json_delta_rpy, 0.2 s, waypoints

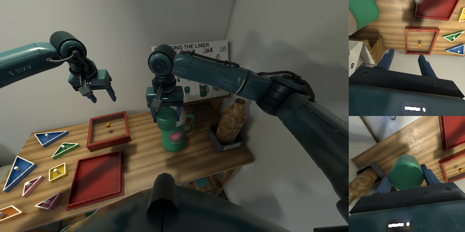R 447 3 335, 0 -1 -100, 0 100 -1, 72. L 543 245 362, 24 1 -97, -6 100 0, 64. Base. Camera 110 -4 679, 71 -4 -71, -6 -100 0

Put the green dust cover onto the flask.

{"right": {"position": {"x": 21.3, "y": -4.7, "z": 51.1}, "rotation": {"roll": -0.1, "pitch": 0.1, "yaw": 0.0}, "grip": 0.63}, "left": {"position": {"x": -0.6, "y": 9.3, "z": -0.6}, "rotation": {"roll": 0.0, "pitch": -0.4, "yaw": 0.0}}, "base": {"forward": 0.0, "left": -0.1, "turn_left": 0.0}}
